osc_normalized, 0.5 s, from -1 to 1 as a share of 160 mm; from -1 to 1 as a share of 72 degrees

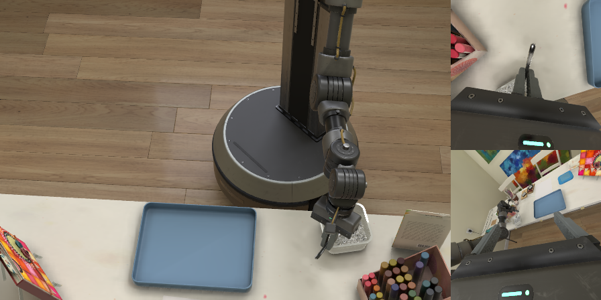R 445 -13 505, 39 83 -40, 74 -54 -40, 110. L 496 652 90, 26 6 -96, 25 -97 1, 6. Camera 1280 1242 1754, -37 -47 -80, -76 65 -3

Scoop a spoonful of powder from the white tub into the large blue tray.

[0.000, 0.000, 0.000, 0.000, 0.000, 0.000, -1.00, -0.149, -0.033, -0.096, 0.059, -0.210, 0.003, 0.99]
